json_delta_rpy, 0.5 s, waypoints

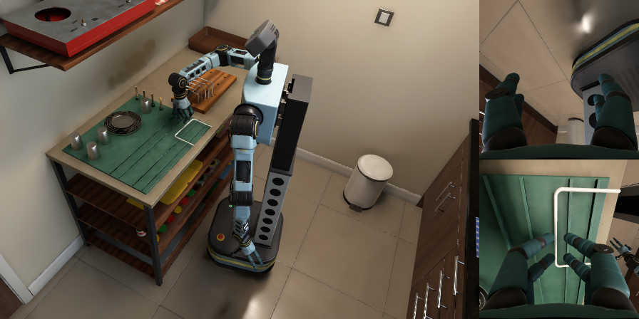R 434 -96 918, -14 3 -99, -96 25 14, 13, tips 19 -15 131, 19 15 131, -19 14 131, -19 -15 131. L -63 328 481, -31 -5 -95, 70 -68 -19, 112, tips 19 66 131, 19 -66 131, -19 -66 131, -19 66 131. Base. Camera -60 1267 2128, 9 -69 -72, -97 -23 10

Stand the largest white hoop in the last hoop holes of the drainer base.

{"right": {"position": {"x": -1.0, "y": 1.2, "z": -49.8}, "rotation": {"roll": 0.0, "pitch": 0.2, "yaw": -1.5}, "thumb": {"thumb_x": 0.0, "thumb_y": 0.1, "thumb_z": -0.1}, "index": {"index_x": 0.0, "index_y": 0.3, "index_z": 0.1}, "middle": {"middle_x": 0.0, "middle_y": 0.3, "middle_z": 0.1}, "ring": {"ring_x": 0.0, "ring_y": 0.0, "ring_z": -0.1}}, "left": {"position": {"x": 0.0, "y": -0.2, "z": 0.1}, "rotation": {"roll": 0.1, "pitch": 0.0, "yaw": 0.0}}, "base": {"forward": 0.0, "left": -0.1, "turn_left": 0.0}}
